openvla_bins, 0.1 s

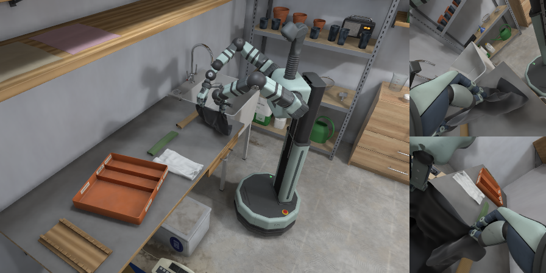R -12 -203 1875, -3 79 61, -58 49 -65, 0, tips 15 36 102, 18 45 106, 4 39 105, -10 38 102. L 117 -154 1823, -2 78 63, -34 58 -74, 0, tips 8 -37 103, 17 -38 104, 1 -45 106, -10 -37 101. Base. Camera 2039, 3 -78 -62

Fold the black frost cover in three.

124 138 128 128 128 128 0 128 128 128 128 128 128 128 128 128 128 128 128 124 138 128 128 128 128 0 128 128 128 128 128 128 128 128 128 128 128 128 128 128 128
